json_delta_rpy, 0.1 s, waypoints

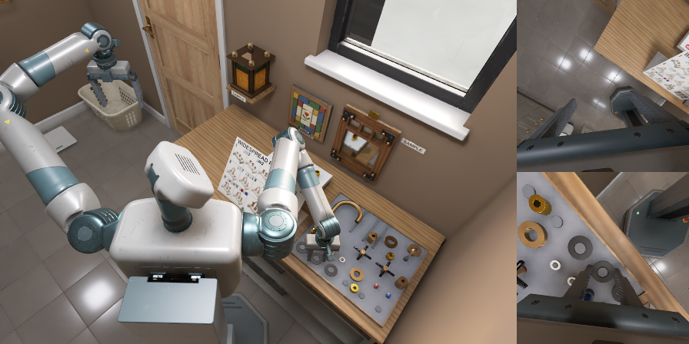R 227 -447 27, 0 0 -100, 2 100 0, 53. L 605 323 514, 0 0 -100, 0 -100 0, 128. Base. Camera -328 -185 1279, 63 -1 -78, 2 -100 2

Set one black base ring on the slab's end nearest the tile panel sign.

{"right": {"position": {"x": 15.9, "y": -18.1, "z": 49.8}, "rotation": {"roll": 0.2, "pitch": 0.5, "yaw": 0.0}, "grip": 0.33}, "left": {"position": {"x": 0.0, "y": -0.5, "z": -0.3}, "rotation": {"roll": 0.1, "pitch": 0.0, "yaw": 0.0}}, "base": {"forward": -0.1, "left": -0.3, "turn_left": 0.0}}
